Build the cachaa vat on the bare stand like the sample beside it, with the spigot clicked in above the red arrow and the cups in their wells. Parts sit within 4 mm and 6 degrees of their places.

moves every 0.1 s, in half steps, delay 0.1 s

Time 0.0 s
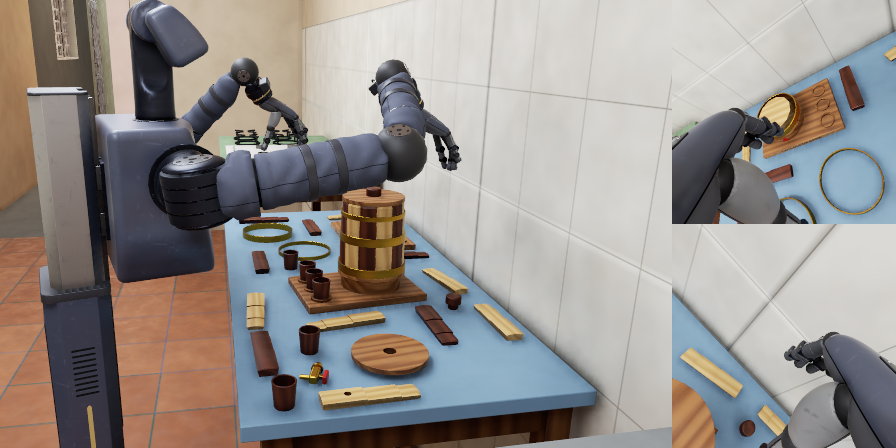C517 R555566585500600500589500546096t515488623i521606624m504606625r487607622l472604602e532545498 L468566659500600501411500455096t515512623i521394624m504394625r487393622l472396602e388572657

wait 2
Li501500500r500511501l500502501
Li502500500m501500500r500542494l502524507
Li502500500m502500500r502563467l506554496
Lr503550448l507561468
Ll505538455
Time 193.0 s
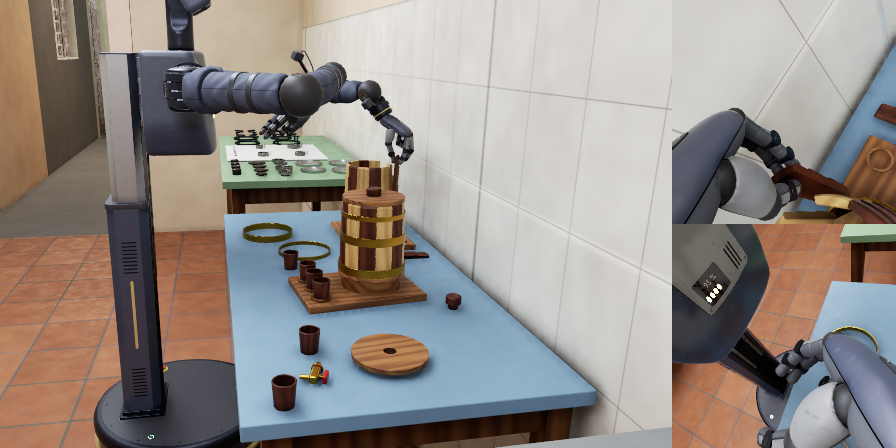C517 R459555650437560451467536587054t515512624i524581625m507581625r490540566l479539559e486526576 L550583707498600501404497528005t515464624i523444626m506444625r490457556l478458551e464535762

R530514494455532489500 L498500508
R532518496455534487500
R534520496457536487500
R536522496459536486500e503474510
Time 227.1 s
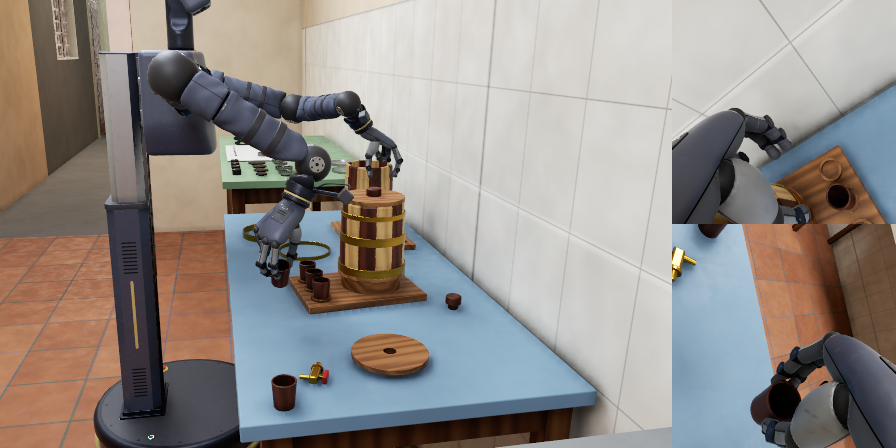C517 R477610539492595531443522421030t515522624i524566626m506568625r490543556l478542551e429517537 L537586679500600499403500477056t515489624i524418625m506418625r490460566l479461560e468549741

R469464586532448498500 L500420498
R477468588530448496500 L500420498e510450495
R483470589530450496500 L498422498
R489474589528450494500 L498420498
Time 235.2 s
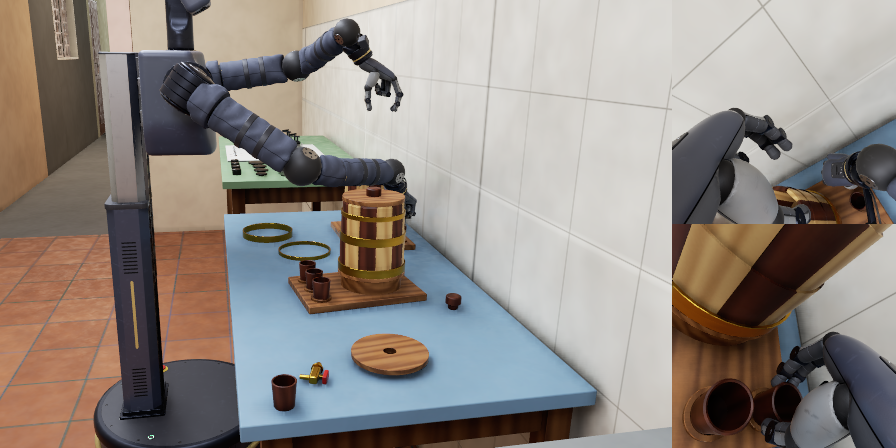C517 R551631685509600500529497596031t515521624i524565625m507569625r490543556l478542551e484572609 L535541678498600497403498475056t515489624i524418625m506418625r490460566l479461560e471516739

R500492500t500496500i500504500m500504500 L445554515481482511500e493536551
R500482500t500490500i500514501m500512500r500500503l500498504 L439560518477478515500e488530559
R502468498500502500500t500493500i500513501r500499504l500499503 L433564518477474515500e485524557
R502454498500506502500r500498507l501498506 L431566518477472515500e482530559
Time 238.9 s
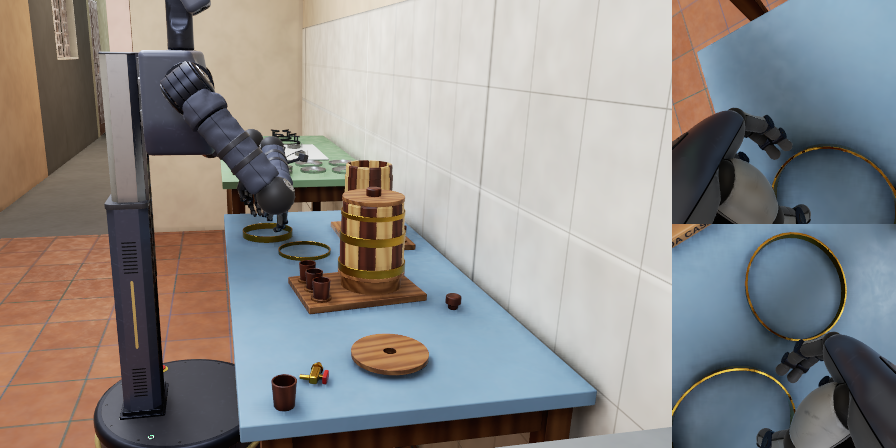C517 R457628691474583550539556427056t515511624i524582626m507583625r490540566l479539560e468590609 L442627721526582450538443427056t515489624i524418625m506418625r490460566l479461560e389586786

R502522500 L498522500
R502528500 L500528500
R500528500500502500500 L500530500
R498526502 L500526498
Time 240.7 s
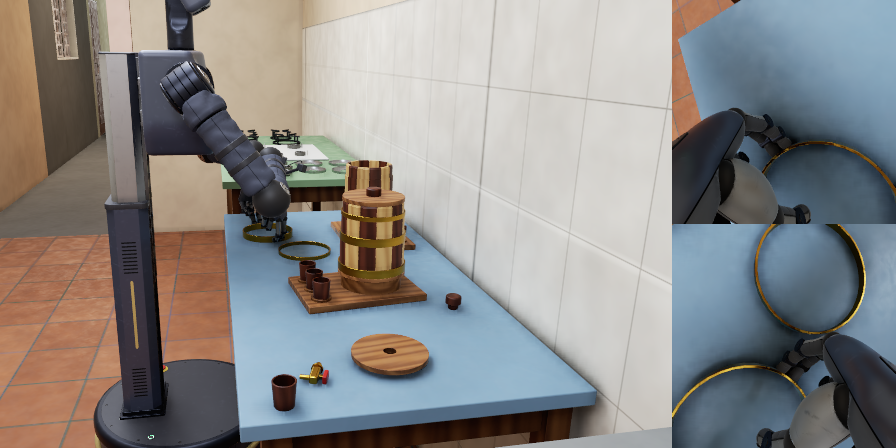C517 R456636694475583549538555426059t515511624i524585625m506585626r490540566l479539560e465593612 L443636718526583451539445426059t515489624i524415625m506415625r490460566l479461560e389590781

R503462514i500493499m500492499e515490515 L508464502m500507499
R512452525m500492499e522484529 L517450513i499508500m500508499
R520444537i499493500m500491499e523482541 L528442524
R531436552i499493500e525478555 L538438540i499508500m500508499
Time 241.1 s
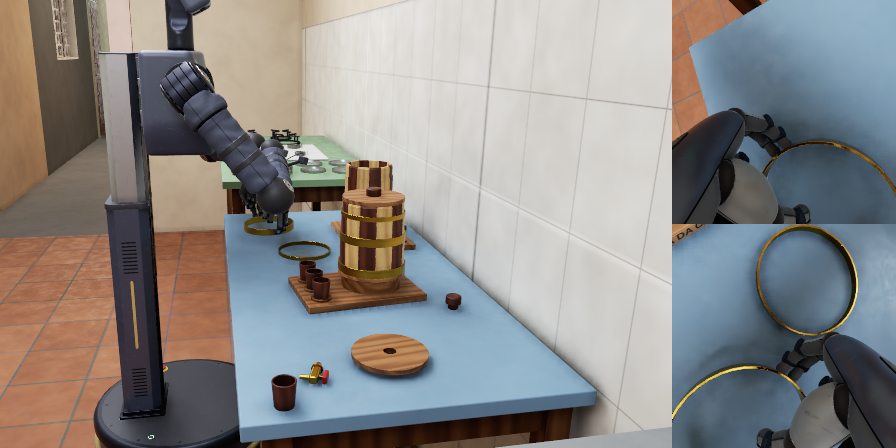C517 R457629696475583549538555426058t515511624i524584625m506585626r490540566l479539560e467591615 L444629720526583451539445426058t515489624i524416625m506415625r490460566l479461560e391589783

R538434564m500491499e538460564 L545436549i499508500m500508499
R542432568m500491499e558432563 L549432553i499509500m500509499
R542428568i499492500m500490499e568410558 L551430553e534458532
R542424564e565398554 L551428549e541440542
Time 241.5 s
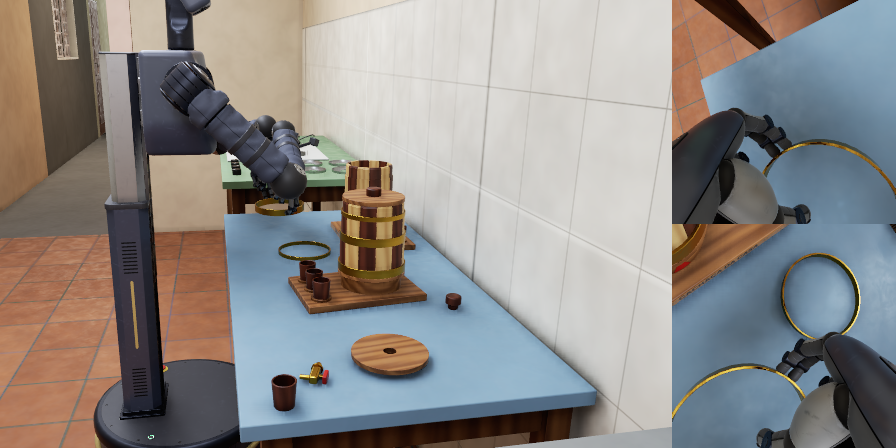C517 R466616707475584549538555426058t515511624i524583625m506584626r490540566l479539560e476582626 L453615731526583451539445426058t515489624i524416625m506416625r490460566l479461560e396582789

R542422562e557390549 L551424545i499509500m500509499e543420549
R542420558m501490498e547384543 L549420541e541412546
R539418554m501489498e535392540 L548418539m500510499e536412538
R539414550e524394537 L548416533e534414532
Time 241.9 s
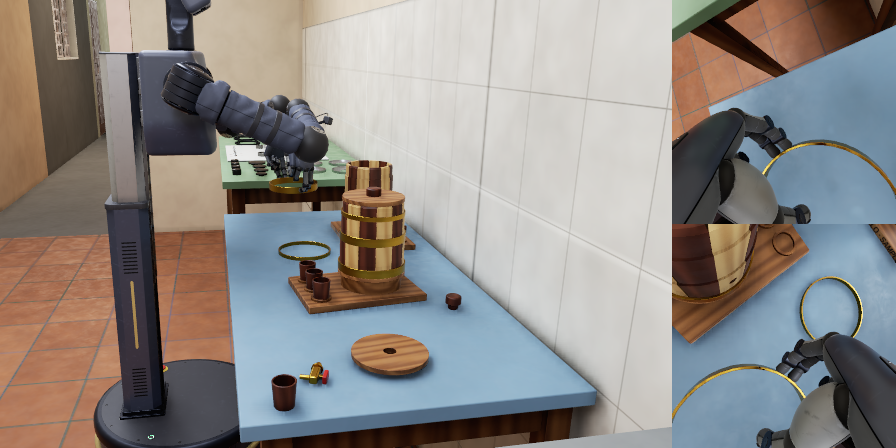C517 R476600718475584549538555426057t515511624i524583625m506584626r490540566l479539560e488559637 L463600743525584451539445426057t515489624i524417626m506416626r490460566l479461560e405567798

R537412546i499492499m500489498e518388533 L546414529i499509499e532418524
R537410542e512382527 L546412523e533422516
R536408536e503382524 L545410519i499509499m500510498e537426508
R534406530m500489498e495384518 L545408511e534428506
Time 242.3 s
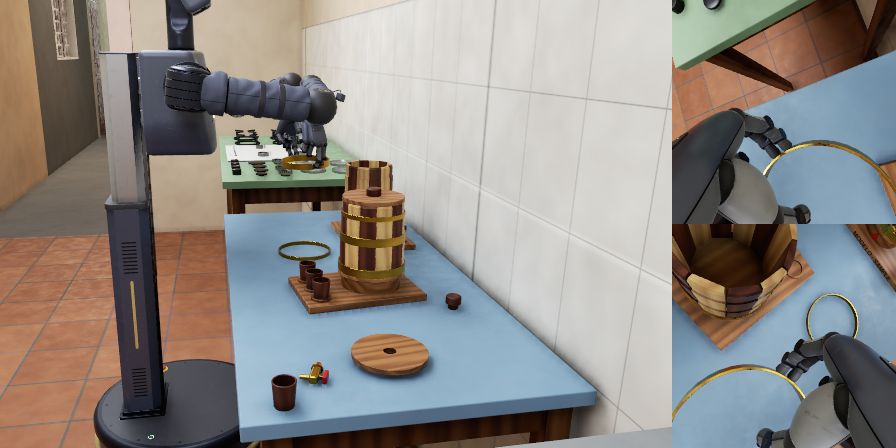C517 R485583726475584549538555425057t515511624i524582625m507583625r490540566l479539560e492535643 L472582751525584451539445426057t515489624i524418625m506417626r490460566l479461560e411549804

R533404522i499493500e489392513 L544406503e538426500
R533404514m500489498e486412507 L544406495e542426495
R530404506e484424501 L543404485e541424489
R530406494e486434495 L540406473m501509498e543420483
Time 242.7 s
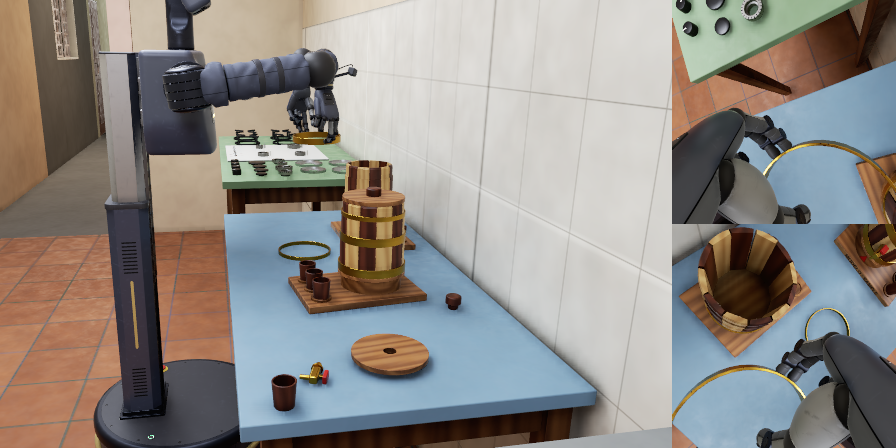C517 R494563729475584549538555425057t515511624i524582625m507583625r490540566l479539560e491513646 L480563754526584451539445426056t515489624i524418625m506418625r490460566l479461560e419533804

R529406484m500488498e489444485 L540408463e541416475
R526412470e488442475 L539414452e542414469
R526418458e492446464 L538420440e540412462
R525428446e497460452 L536428428e539410454
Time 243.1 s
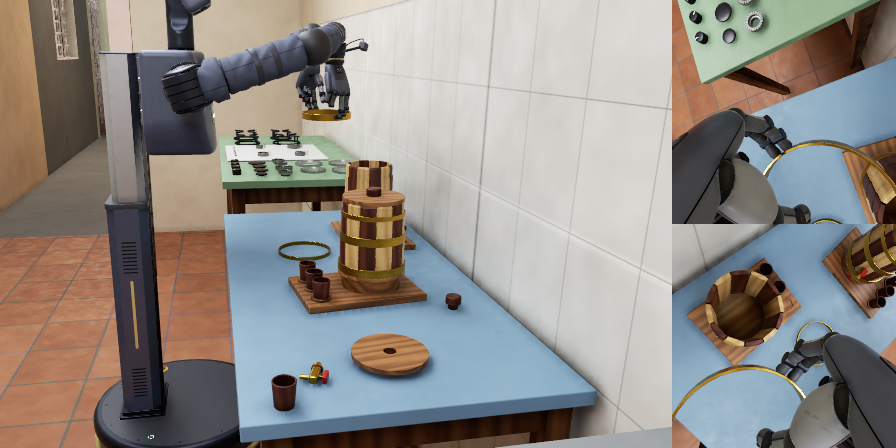C517 R502544725475584549538555425057t515511624i524582625m507583625r490540566l479539560e488500642 L488544749525584451539445426056t515489624i524418625m507417625r490460566l479461560e428516799

R524438436 L535438418e537412448
R524454426m499487498 L534454408e534414440
R523468420e499474424 L532468400m500510499e532416432
R521482415e497480418 L532482396e530422426
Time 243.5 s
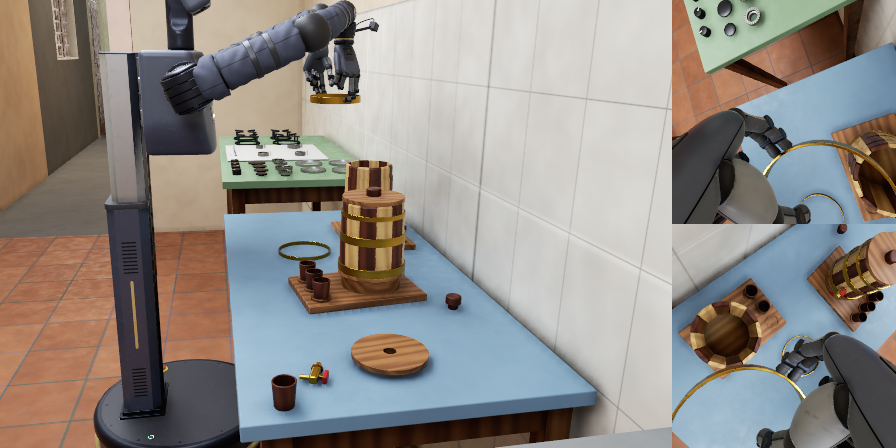C517 R509532710475584549538555426057t515511624i524582625m506583625r490540566l479539560e488493630 L495532735525584452539445426056t515489624i524418625m507417625r490460566l479461560e436497789

R519492413m500487498e501494416 L532494394e527428420
R519508413e503510416 L530508394e529440416
R519518417e501518418 L530518396e535464422
R518526427e500522428 L526522406m499511498e540488433
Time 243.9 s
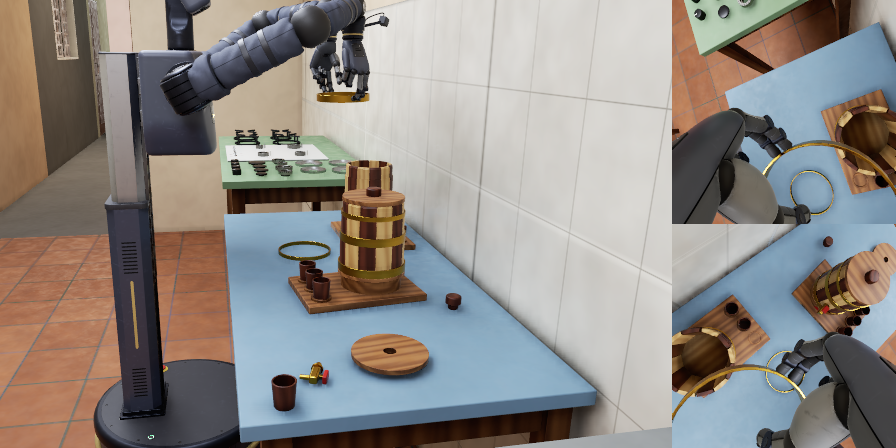C517 R515530690475583549538555426057t515511624i523582625m506583625r490540566l479539560e488491612 L501530715525584452539446426056t515489624i524418625m507417625r490460566l479461560e442482772

R514526441m500486498e498520440 L523524420
R508520461 L516520441
R499512480 L512512459
R494504496m501486498 L505506476
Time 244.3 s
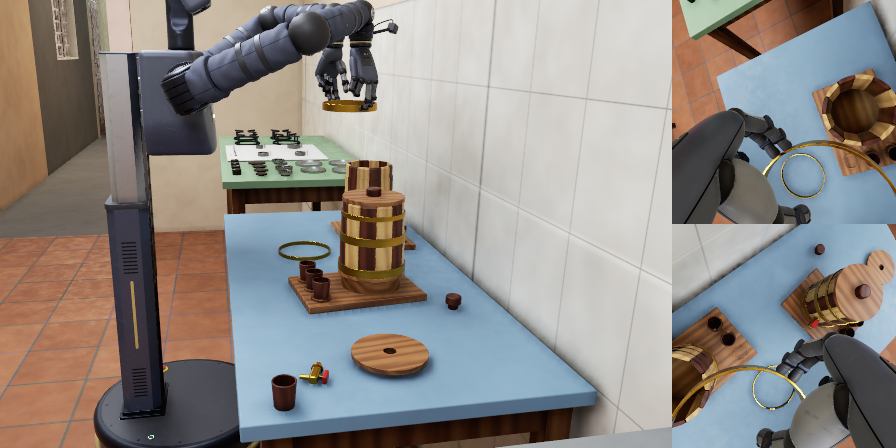C517 R520535675475583549538555426056t515511624i523582625m506583625r490540566l479539560e488495599 L506535700525584452539446426056t515489624i524418625m506417625r490460566l479461560e449481761

hold
hold
hold
hold
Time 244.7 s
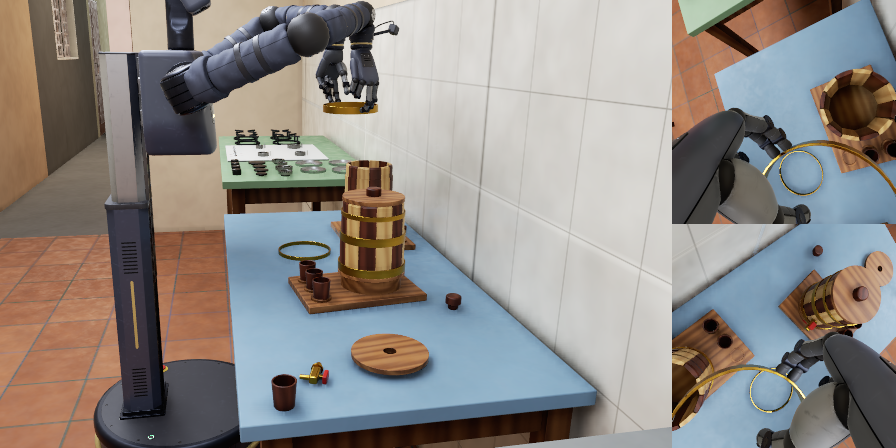C517 R520536673475584549538555426057t515511624i524582625m507583626r490540566l479539560e488496597 L506536698525584452539446426056t515489624i524418625m506417625r490460566l479461560e450481759

R493500510504498502500 B500500506
Lm501511499 B500500521
Ri499494500m499485497 B500500540
R491498519 L502498496 B500500551
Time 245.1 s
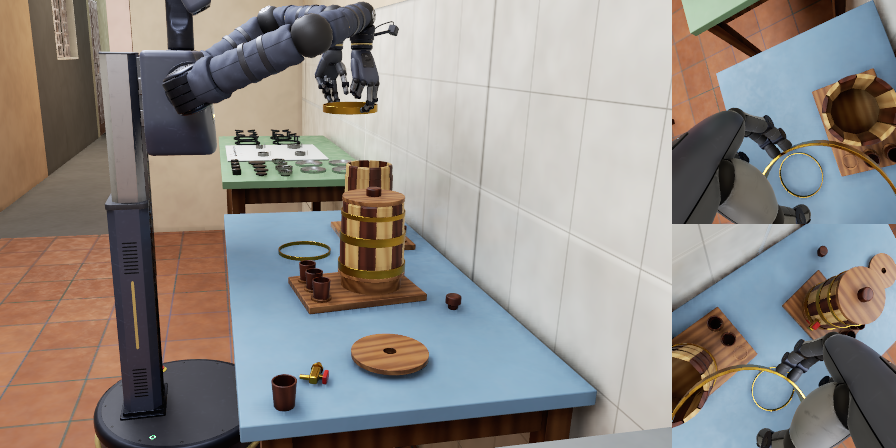C517 R520536677473583548541555427057t515511624i524582625m507583626r490540566l479539560e490496599 L505536702527584453542446427056t515489624i524418625m506417625r490460566l479461560e448481761

B500500551
Rm500485497 L502500496m500512498 B500500539
B500500520
R492498500 L505498480
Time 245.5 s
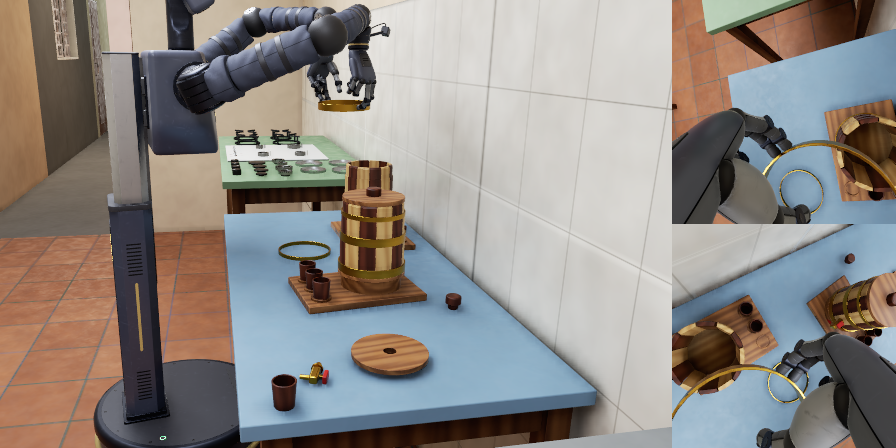C517 R517536697467584543550555433057t515511624i524582626m506583625r490540566l479539560e498496615 L499536720533584457551445434056t515489624i524418625m507417625r490460566l479461560e434481769

R494498498m500485497 L507498478
hold
R491500511 Lm499512498
Rm500484497
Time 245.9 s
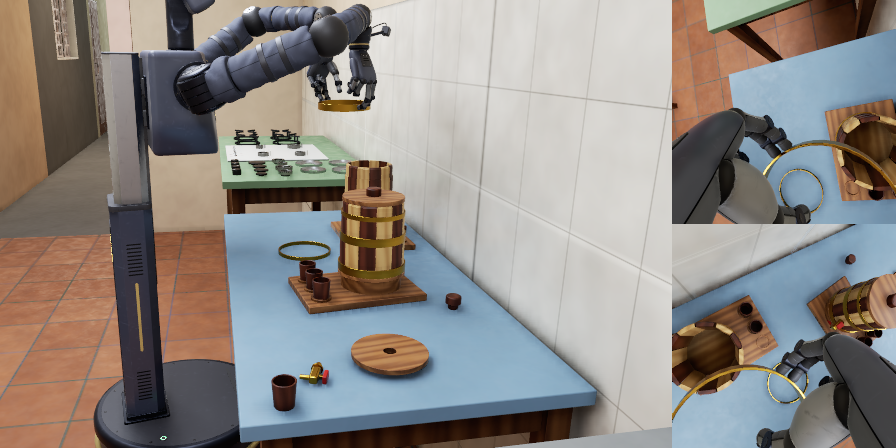C517 R517536695467583544550555433057t515511624i524582626m506583625r490540566l479539560e499496616 L500536718533584457551446433056t515489624i524418625m507417625r490460566l479461560e433481769

hold
Rm500484496
Li499509500
hold
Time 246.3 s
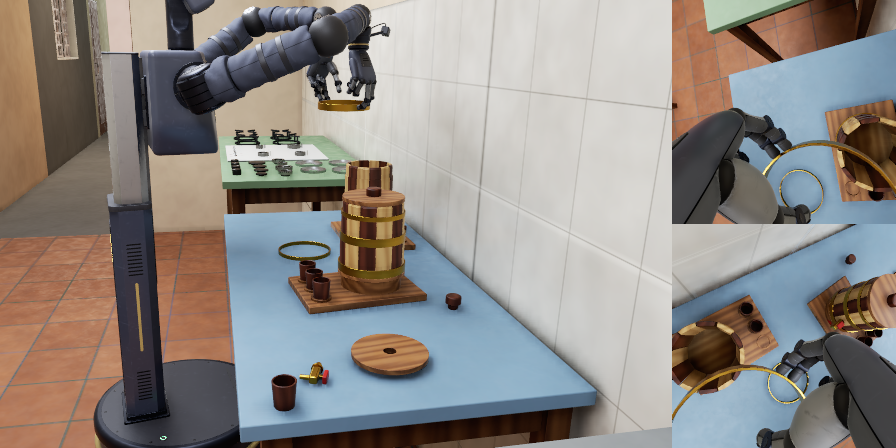C517 R517536696467583544550555433056t515511624i524582626m506583625r490540566l479539560e499496616 L499536718533584457551446434056t515489624i524418625m506417625r490460566l479461560e434481769

hold
hold
hold
Lm501513497
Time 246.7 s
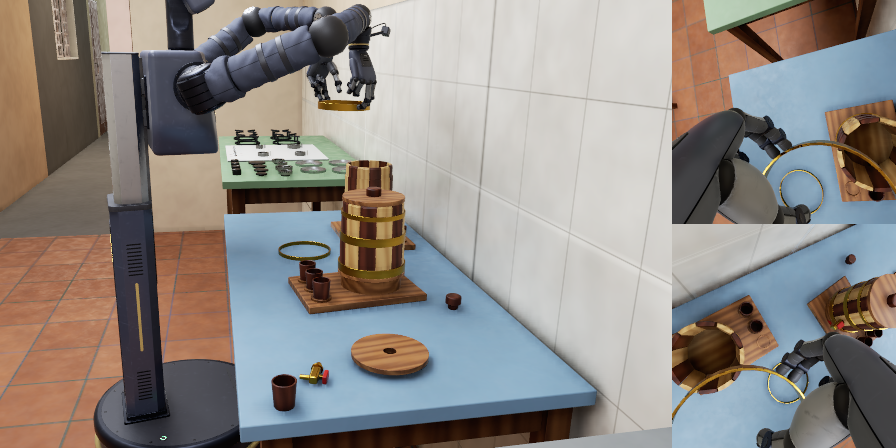C517 R517536696467584544550555433056t515511624i524582626m506582625r490540566l479539560e499496616 L499536719533584457551446434056t515489624i523417626m506417625r490460566l479461560e434481769

L505500490i499509499
R493506510504502502500 L512508493496504496500
R497518512504504502500i500495499m500485497 L518518497496506496500
R505534516502510504500 L528534502496512498500m500512498
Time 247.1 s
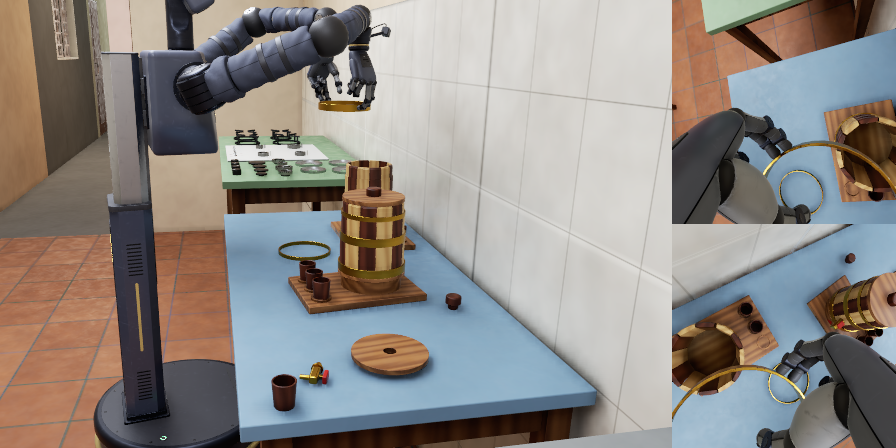C517 R517537696468583545549555432056t515511624i524582626m506582625r490540566l479539560e499496616 L500537719533584456550445433056t515489624i524418625m507418625r490460566l479461560e434482769

R513548517502514504500 L540550506496516498500
R519564519502520502500i499496500 L551566509496522498500
R521576521502524502500 L557574513494526498500
R523578523504524502500 L559580514494528498500
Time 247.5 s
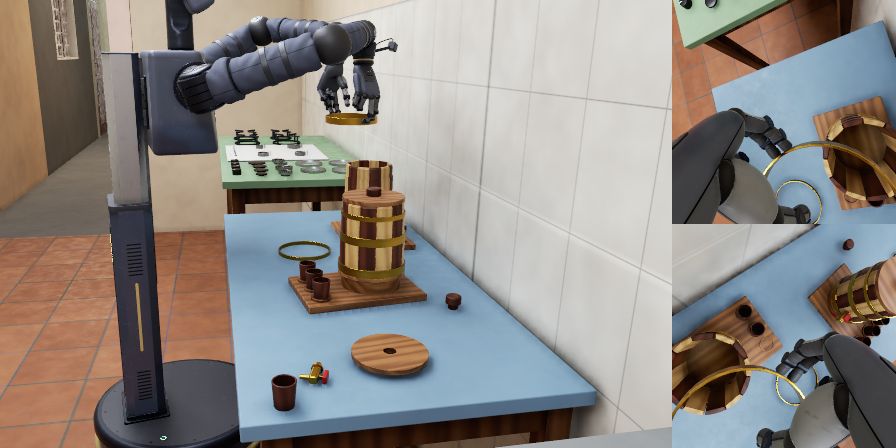C517 R522548697473584547540554426056t515511624i524582625m506582625r490540566l479539560e500500617 L508548722526584452542445427056t515489624i524419625m506418625r490460566l479461560e438488770

R524578525504524502500e511534519 L559580512496528498500e537554486
R521578523504524502500e509532523 L557580511496526498500e537552480
R521574521504524502500e509534523 L555576509496524498500i499507499
R517564521502520502500e507532524 L544566503496520498500
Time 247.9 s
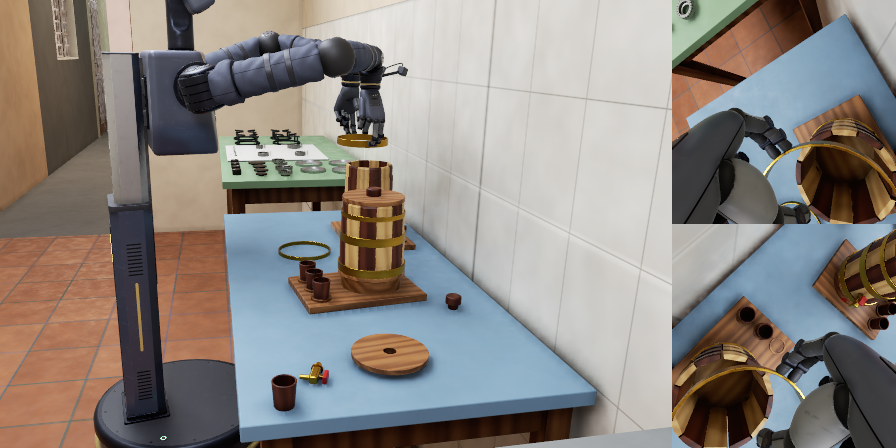C517 R529565700481584551525555420056t515511624i524582625m506582625r490540566l479539560e503508621 L520565728516583447528445421055t515489624i524419625m506418625r490460566l479461560e446500768

R511552519502516502500 L534554500496516498500i499506500
R505534516i499497500 L522536495496512498500m500510498
R499520514504504500500 L509522489m500510499
L503508488i499506500
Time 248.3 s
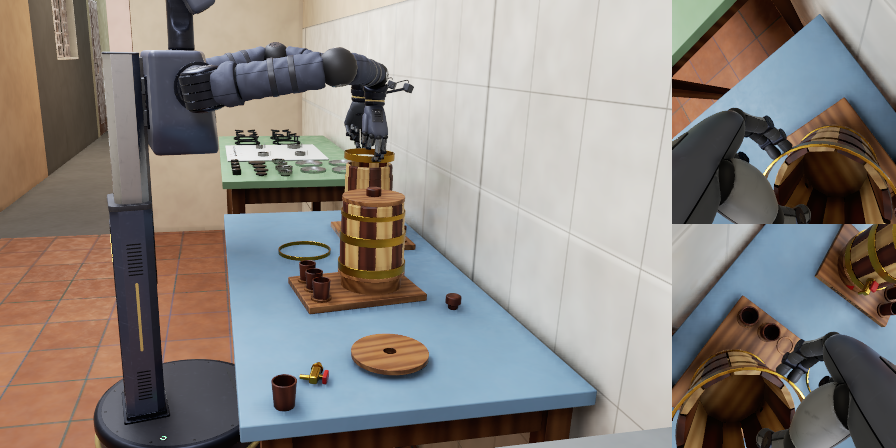C517 R532575702486584552517554418056t515511624i523582625m506582625r490540566l479539560e504513624 L526575730510583445520445419055t515489624i524419625m506418625r490460566l479461560e451509764

R495500510m500485498 Li499505500
L501500488496502498500
Ri500497501m500486498
Rm500486497
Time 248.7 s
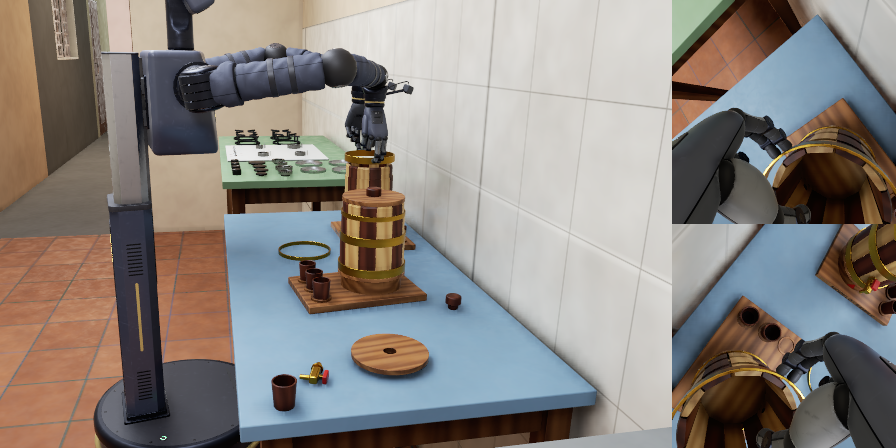C517 R532576702487584552516554417056t515511624i523581625m506582626r490540566l479539560e504514624 L526576730510583445519445419056t515489624i524418626m506418626r490460566l479461560e451510764

R495498510 L499498486
Ri500498500 Lm500510498
hold
R495502510i500498499 L499504486
R494508508506500502500 L499510484i500506499
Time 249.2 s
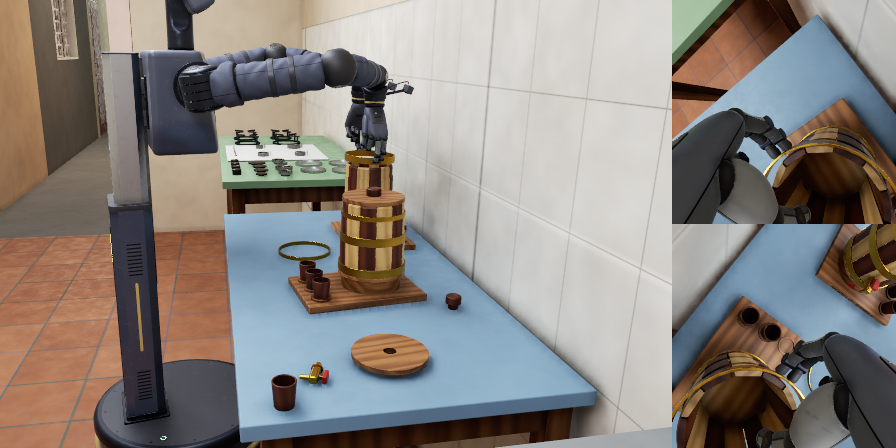C517 R532576702487584552516554417056t515511624i524582626m507582626r490540566l479539560e504514624 L526576730510583445519445419056t515489624i524418626m506418625r490460566l479461560e451509764

R494520506508500502500m500486497 L501518484500500500500
R494530506510498501500 L501526482502500500500
R496536506510498501500 L501532482502502500500
R496538506510500501500m499487497 L501534482502502500500i499505500
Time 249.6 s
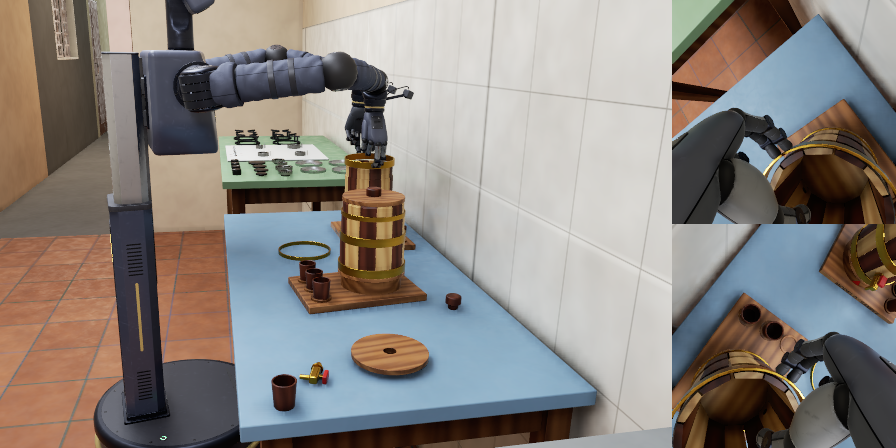C517 R532580701486583555516556419056t515511624i524582625m507582626r490540566l479539560e505516623 L526580730510584447520446418056t515489624i524418625m507418625r490460566l479461560e452511763

R496530508508500502500 L501530484
R494522508506498502500 L499522486500500500500
R495512510m500487497 L499514488i499505500m499510498
R495506512 L499510488
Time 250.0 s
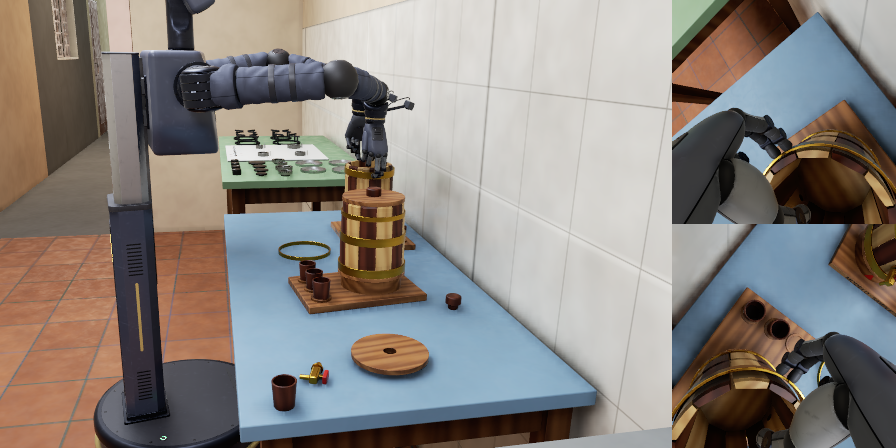C517 R532587701485581557515559421056t515511624i524582625m506582625r490540566l479539560e505521621 L526586729510586450520449416056t515489624i524418625m507418625r490460566l479461560e453514762

R495504514 L497508490
R495506514 L497510490
R495506512502500500500i499498500 L499512490492502498500
R495506512498500498500 L499516490490502499500
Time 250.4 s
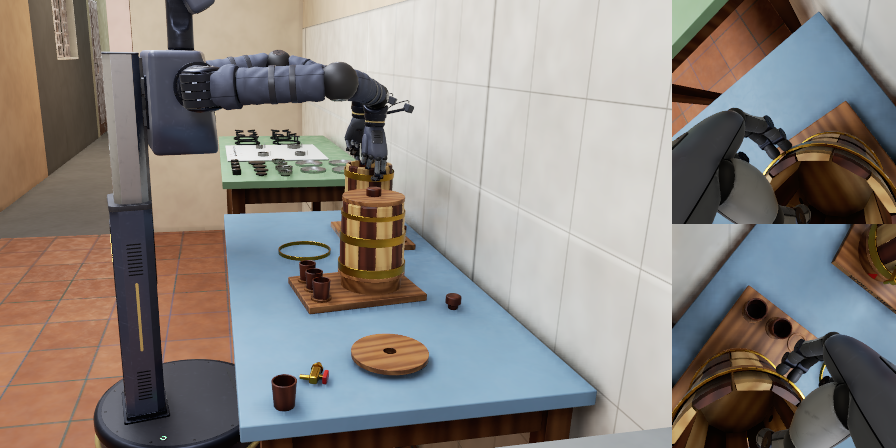C517 R532589701485581557516559421056t515511624i524582625m507582625r490540566l479539560e505522621 L526588729510586450520450416056t515489624i523418625m506418625r490460566l479461560e453515762

R495504512496500498500m499487497e499492518 L499516490490500499500
R495502512 L499512490490500499500m501509499
R495498512500498500500 L499506488
hold
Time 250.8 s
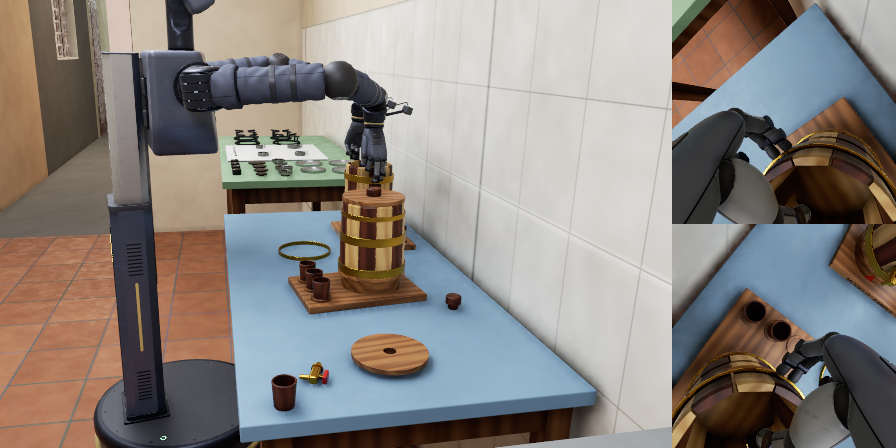C517 R532591702487583554516556418056t515511624i523582625m506582625r490540566l479539560e505521624 L526591730510584447520446418056t515489624i523418625m506418625r490460566l479461560e453517764

Ri500499500m500488497 Li499505500
R494496508504500500500
hold
R497498510i501498501
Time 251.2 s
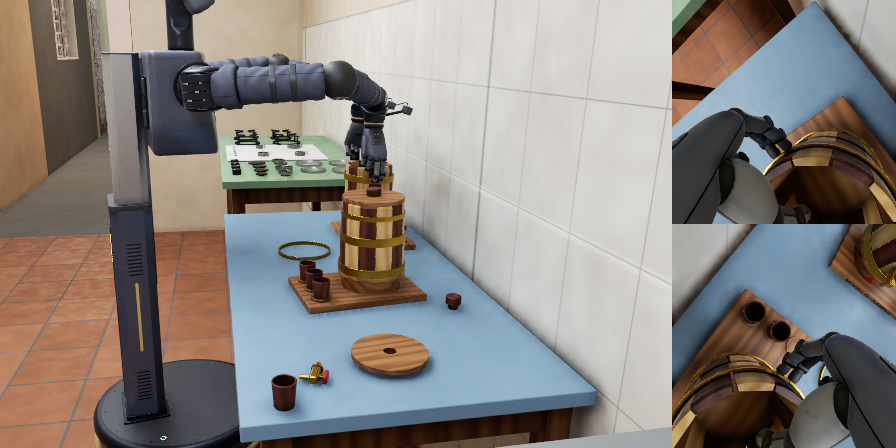C517 R532591702486584553516555418056t515511624i523582625m506582625r490540566l479539560e505521624 L526591730510584446520445419056t515489624i524418625m507418625r490460566l479461560e453518764

Rm501488498
hold
R495496510i500498500
R495500510 L499504488
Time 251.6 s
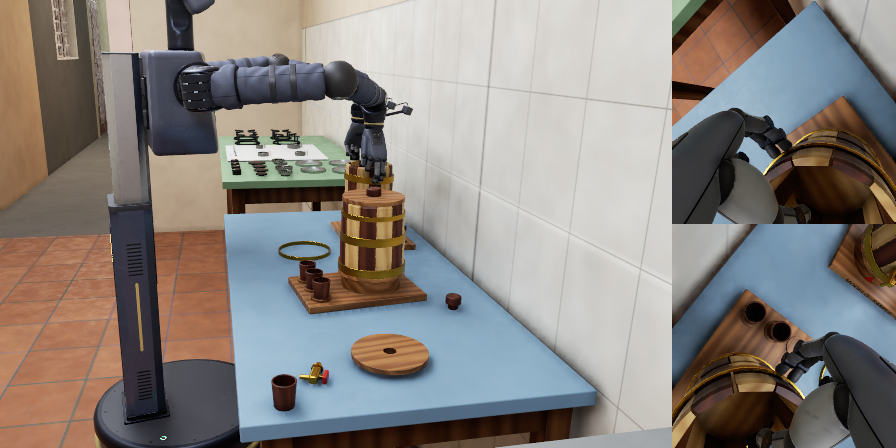C517 R532591702487584553516555418056t515511624i524583626m507582625r490540566l479539560e505521625 L526591730510584446520445419056t515489624i524418626m506418625r490460566l479461560e453518764

R495510510i499498499 L499512488
R495522510 L501524488e504510494
R495534510m499488498 L501536488e504516494
R497538510 L501542488e502522496
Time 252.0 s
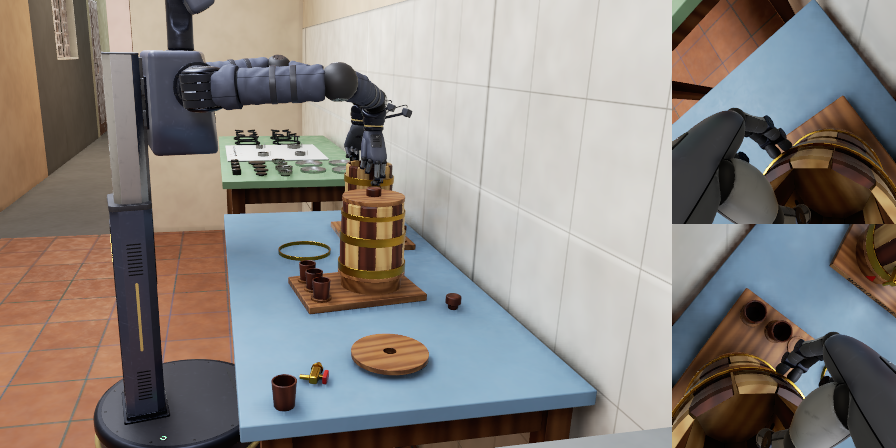C517 R532594702487584553516555418056t515511624i524583625m507582625r490540566l479539560e505522625 L526594730510584446520445419056t515489624i524418626m507418625r490460566l479461560e453519764

R497534510 L499538488e504524496
R496526508 L499528490e500516498
R496514504i500497500 L498516494
R498502498 L498504500m500509498
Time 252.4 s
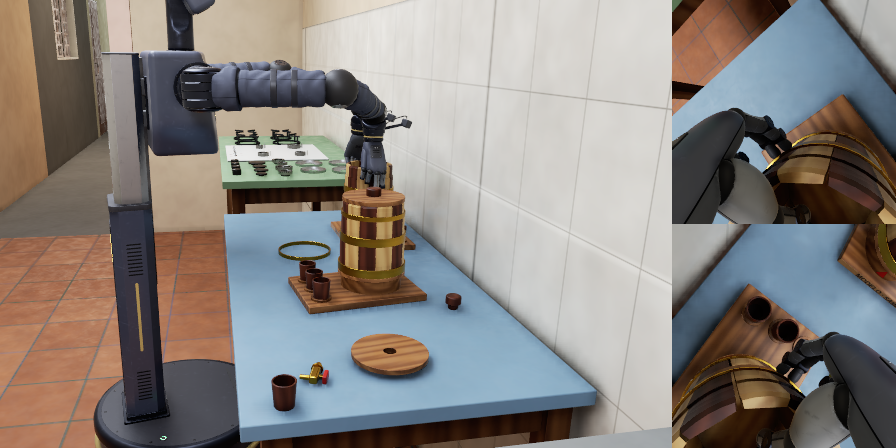C517 R532602702487584553516555418056t515511624i524583625m506582625r490540566l479539560e505526626 L526601730510583446520445419056t515489624i524418626m507418625r490460566l479461560e454523763

R500494492m500488499 L496496506
R501486488i500499500 L495490510i500503499
R501486488i500502500m500494499 L495488510i500501499m499504499
R502490492m500499500 L497490510i501497500m499500500
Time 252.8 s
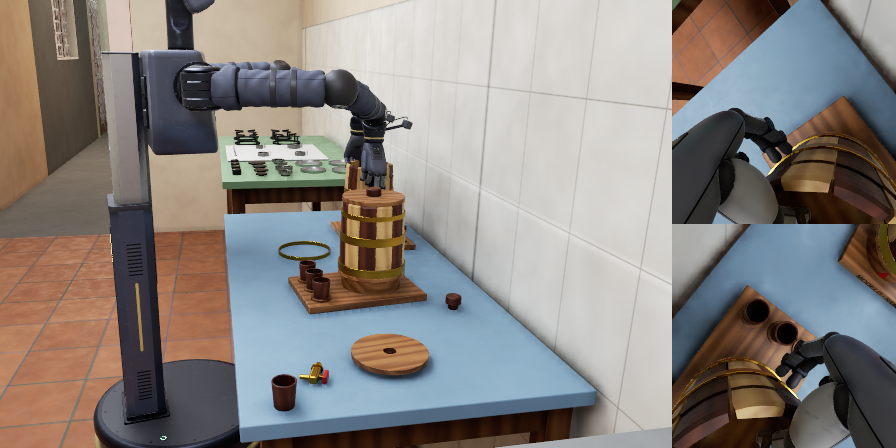C517 R533601700486583554516556419050t515511624i524580625m506573624r490540566l479539560e505526623 L525601731510583445519444419050t515489624i523422625m507425624r490460566l479461560e453523765

R502494494m500508501 Li501496501m500493502
Rm500510501 L500498502i500496501m501492502
Rm500509501 Li500498500
hold
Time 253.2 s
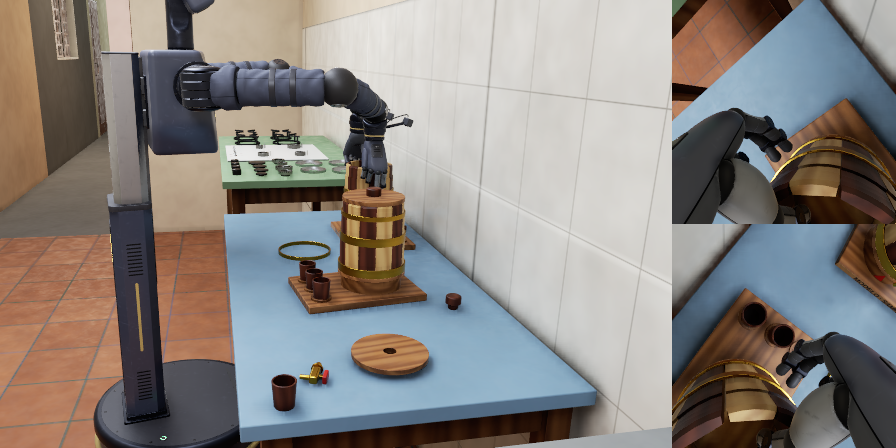C517 R533600698486583555516556419053t515511624i524582625m506578625r490540566l479539560e505525622 L525600732510583445519444420054t515489624i524418626m506420625r490460566l479461560e452522766

R498498500 L500496500m500499500
R500492500 L500490500
R500482500 L500482500
R500470500 L500472500
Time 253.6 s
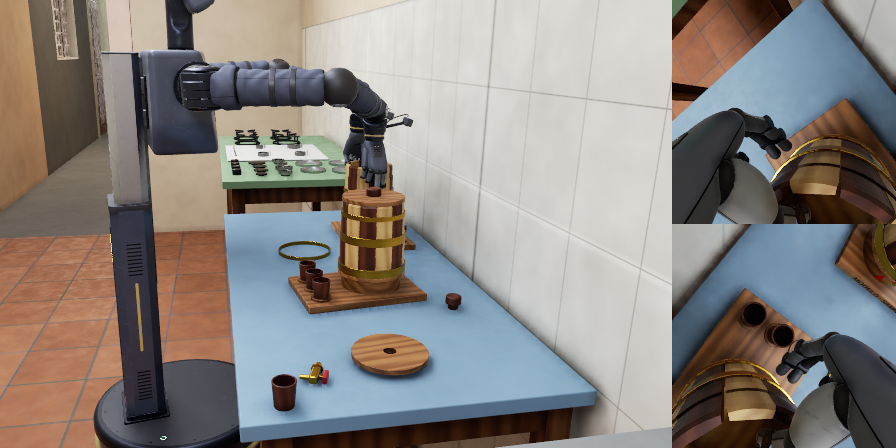C517 R533599698486583555516556419056t515511624i524582625m506582625r490540566l479539560e505525622 L525599732510583445519444420056t515489624i524418625m507418625r490460566l479461560e452522766

R498460500 L498460500
R498450500 L498450500
R500444500 L498444500e492466502
R500442500 L500442498e494466498
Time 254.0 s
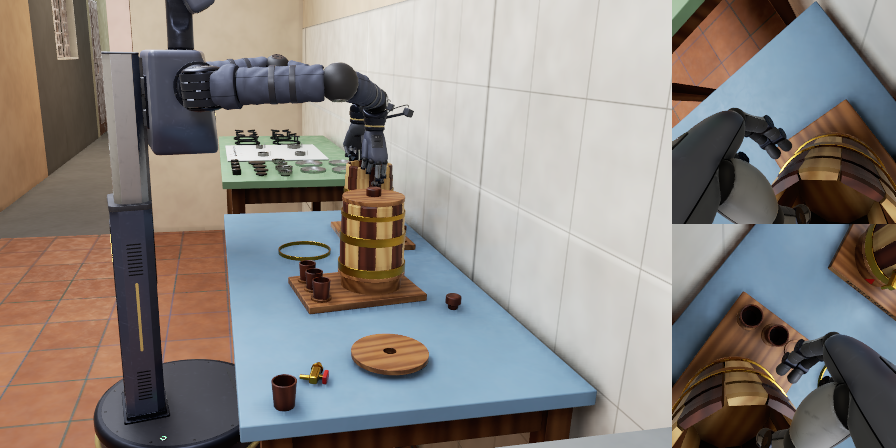C517 R533589699486583555516556419056t515511624i524582625m506582625r490540566l479539560e505520620 L525589733511583445519444420056t515489624i524418625m507418625r490460566l479461560e451516767

R500440500e496466498 L500440500e494466498
R500434500e496464502 L500434500
R500434502e494466498 L500434500
R498440500 L500440500
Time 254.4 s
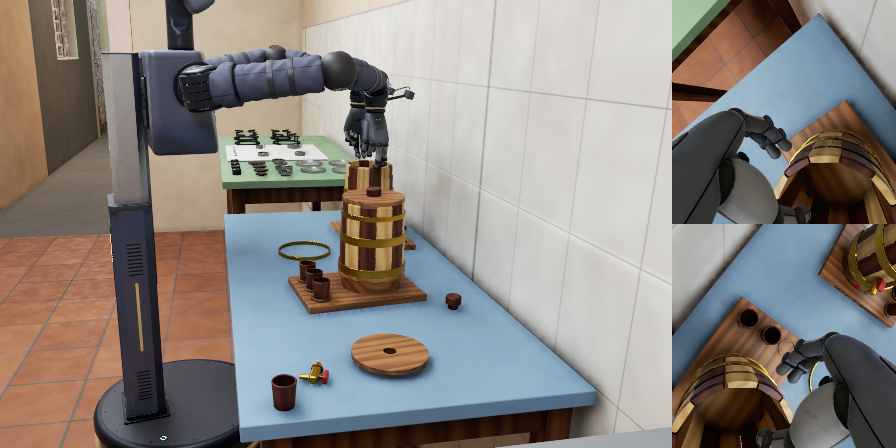C517 R533578698486583555516556419056t515511624i524582625m506582625r490540566l479539560e504515620 L525578732511583445519444420056t515489624i524418625m507418625r490460566l479461560e450510766

R500450500 L500450500
R500464500 L500464498
R500476500 L500478498
L500490500
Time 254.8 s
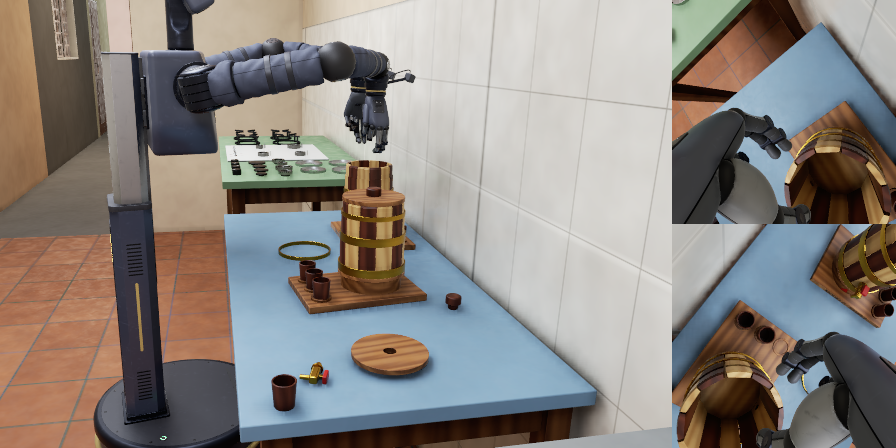C517 R533567698486583554516556419056t515511624i524582625m506582625r490540566l479539560e503510620 L525567732510583445519444420056t515489624i524418625m507418625r490460566l479461560e449505766

R500498500
hold
hold
B500500496
B500500482
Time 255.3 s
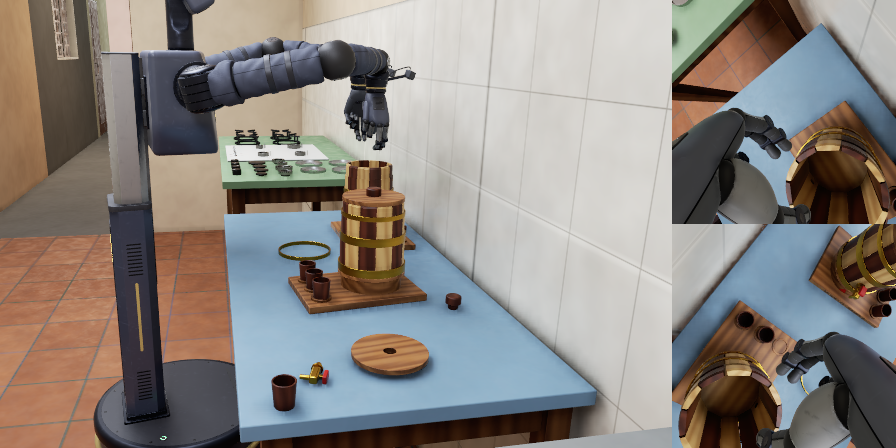C517 R533566698486583555516556419056t515511624i524582625m506582625r490540566l479539560e503509620 L525566732510583445519444420056t515489624i524418625m507418625r490460566l479461560e449505765

L500500498 B500500464
R502500494 B500500451
L501500490 B500500449
B500500457
